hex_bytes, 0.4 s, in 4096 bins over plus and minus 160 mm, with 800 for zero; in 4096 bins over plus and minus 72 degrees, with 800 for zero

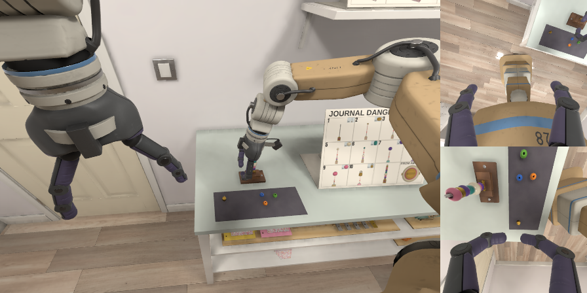R 69 467 392, -20 98 -1, 6 0 -100, 21, tips 0 -19 130, 0 18 131. L -129 222 150, 0 100 0, 92 0 40, 126, tips 0 75 146, 0 -74 147. Base. Camera 605, 0 67 74, 100 0 0

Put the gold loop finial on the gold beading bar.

6558B0B417928A94A3D4F800800800800800800800800800800800800000800800800800800800800800800
